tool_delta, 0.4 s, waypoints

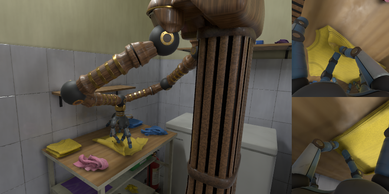R -235 570 1429, -10 99 -5, -61 -10 -78, 20, tips 0 -20 179, 146 0 158, 0 20 179, -146 0 157. L -166 506 1114, 0 100 -1, -74 -1 -68, 1, tips 0 9 180, 116 0 177, 0 -11 180, -115 0 177. Base. Camera 592, 0 17 98, 100 -3 0

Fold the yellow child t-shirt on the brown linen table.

R500500500500500500501t500500501i500500500m500500500r500500500 L499485503500500502499t500489494i500500500m500514492r500500500 B500500500
